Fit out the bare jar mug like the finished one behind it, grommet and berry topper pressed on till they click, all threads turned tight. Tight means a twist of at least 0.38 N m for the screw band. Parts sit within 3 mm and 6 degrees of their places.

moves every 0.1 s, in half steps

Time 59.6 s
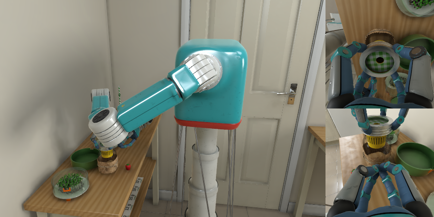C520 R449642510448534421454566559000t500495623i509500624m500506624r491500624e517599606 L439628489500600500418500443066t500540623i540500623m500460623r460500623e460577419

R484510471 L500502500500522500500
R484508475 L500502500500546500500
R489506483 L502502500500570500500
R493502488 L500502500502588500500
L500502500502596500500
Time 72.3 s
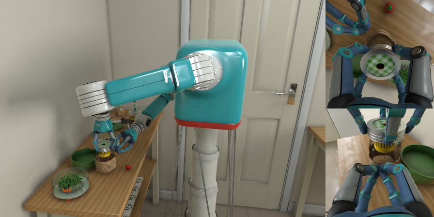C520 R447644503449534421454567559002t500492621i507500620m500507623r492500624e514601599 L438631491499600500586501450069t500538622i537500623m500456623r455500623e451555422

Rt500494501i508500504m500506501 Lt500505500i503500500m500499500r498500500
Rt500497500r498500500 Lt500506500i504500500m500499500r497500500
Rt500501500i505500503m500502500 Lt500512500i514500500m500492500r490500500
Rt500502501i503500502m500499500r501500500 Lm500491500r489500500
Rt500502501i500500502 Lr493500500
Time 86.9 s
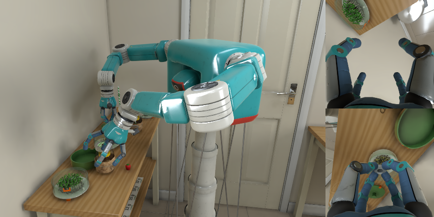C520 R434618527500600500413500549014t500486622i515500622m500514622r487500622e444546599 L450605427444582493582557500093t500553623i552500623m500447623r447500623e525544374

R508478379
R508484379
R508490379
R508502387e496510388
R507514403
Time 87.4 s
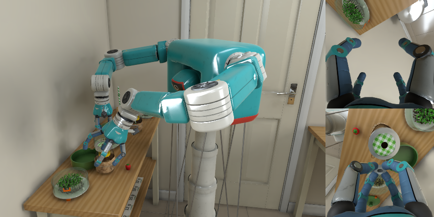C520 R436617495500600500413500549014t500486622i514500622m500514622r487500622e439550569 L450604427444582493582557500093t500553623i552500623m500447623r447500623e525544374

R506522439
R502526474
R500516494i488499493r512499494
Ri488499493r512499494
Ri488499494r512499494
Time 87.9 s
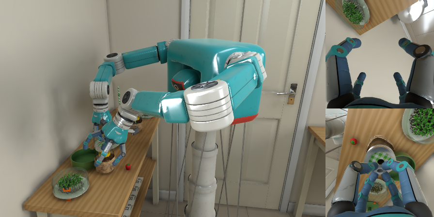C520 R436621489500600500413500549014t500486622i514500621m500514622r487500622e440553560 L450604427444582493582557500093t500553623i552500623m500447623r447500623e525544374

Ri489499494r512499494
R502498502i489499494r512499494
R502504502i489499494r512499494
R500508500i489499494r512498494
R500514500i489498494r512498494
R500518500i489498494r512498494
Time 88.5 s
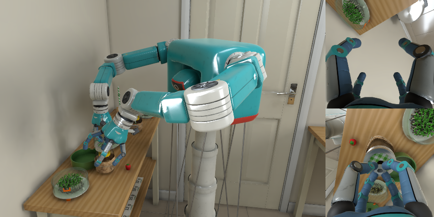C520 R436624489500600500413500549015t500486622i515500621m500514622r486500622e440555560 L450604427444582493582557500093t500553623i552500623m500447623r447500623e525544374

R500516500i488498494r513498494
R500512500i488498494r513498493
R502508500i487498494r514498493
R502504502i487498494r514498493
Ri487498494m499486493r514498493
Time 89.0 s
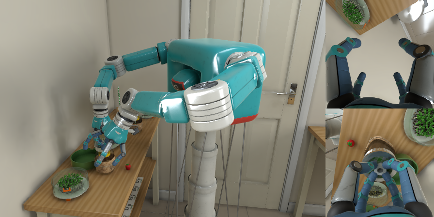C520 R435627489500600500413500549017t500485622i516500622m500516623r485500623e441557559 L450604427444582493582557500093t500553623i552500623m500447623r447500623e525544374

R502500500i486498493r514498493
Ri486498493r514498493
Ri486498493r514498493
Rt500507497i489499495m500489495r511499495
Rt500502499i496500498m500496498r504500498
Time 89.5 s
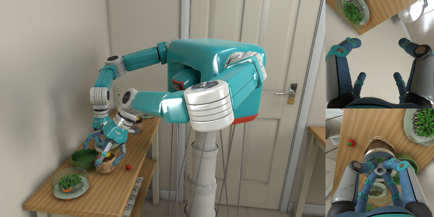C520 R435627489500600500413500549018t500485623i516500622m500516623r485500623e441557559 L450604427444582493582557500093t500553623i552500623m500447623r447500623e525544374

R502498502t500499500i501500500m500501500r499500500
Rt500498500i502500500m500502500r498500500
Rt500497500i503500500m500503500r497500500
Rt500497500r497500500
Ri502500500m500502500
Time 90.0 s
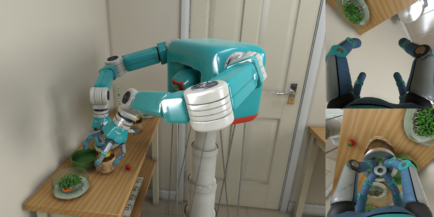C520 R436627489500600500413500549025t500481623i520500623m500519623r482500623e441557559 L450604427444582493582557500093t500553623i552500623m500447623r447500623e525544374

Rt500499500i500500499
Ri499500500r498500500
Rr498500500
hold
Rr499500500
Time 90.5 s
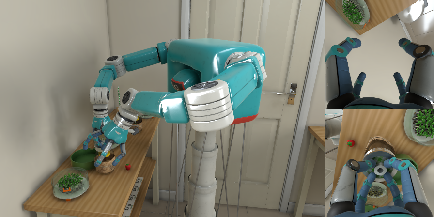C520 R436627489500600500413500549026t500480623i519500623m500520623r480500623e441557559 L450604427444582493582557500093t500553623i552500623m500447623r447500623e525544374

R502496500r500500501
R502490500r501500500
R502482500
R500480502i501500500m500501500r499500500
R500484502t500499500
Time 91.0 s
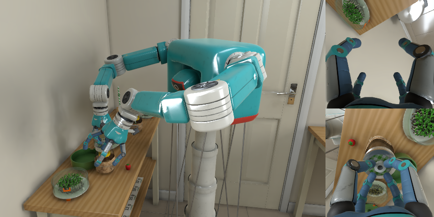C520 R435625489500600500413500549027t500480623i520500623m500520623r480500623e440556560 L450604427444582493582557500093t500553623i552500623m500447623r447500623e525544374

R500490502i502500500
hold
hold
hold
Rt500504500i496500500m500495500r505500500
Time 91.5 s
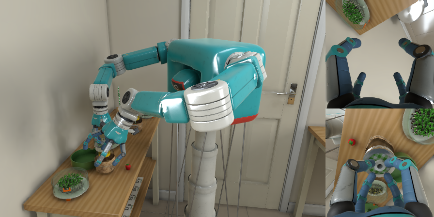C520 R435624489500600500413500549028t500479623i521500623m500521623r479500623e440555560 L450604427444582493582557500093t500553623i552500623m500447623r447500623e525544374

hold
Rt500504501m500495500r506500500
Rt500504501i496500501m500495500r506500500
Rt500505500i496500501m500495500r506500500
Rt500506500i495500500m500495500r506500500
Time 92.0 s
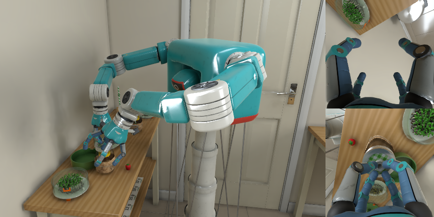C520 R435624489500600500413500549014t500486623i516500624m500514623r487500624e440555560 L450604427444582493582557500093t500553623i552500623m500447623r447500623e525544374

Rt500506500i494500500m500494500r506500500
Rt500506500i494500500m500494500r506500500
Rt500506500i494500500m500494500r506500500
Rt500506499i494500499m500494499r506500499
R502500500t500505499i493500499m500494499
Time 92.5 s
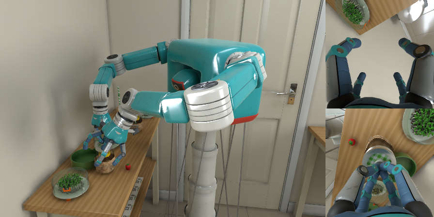C520 R435624489500600500413500549001t500493624i509500624m500508624r492500625e440555560 L450604427444582493582557500093t500553623i552500623m500447623r447500623e525544374

R502506500t500504498i496500498m500496498r506500497
R502514500t500506497i492500496m500492496r510500495
R502520502t500507497
R502524502t500508496i490500495m500490495r512500494
R500526500t500511493i485500491m500485491r517500490
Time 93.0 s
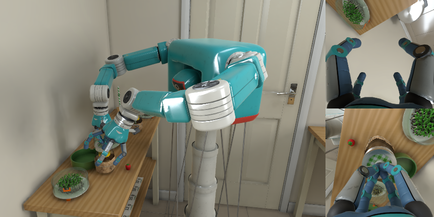C520 R435625489499600499413500549000t500494624i508500624m500507624r493500624e441556560 L450604427443582493582557500093t500553623i552500623m500447623r447500623e525544374

R500528500t500513492i483500489m500482489r520500488
Ri484500490r519500489
R500520502
R500510500
R500502500
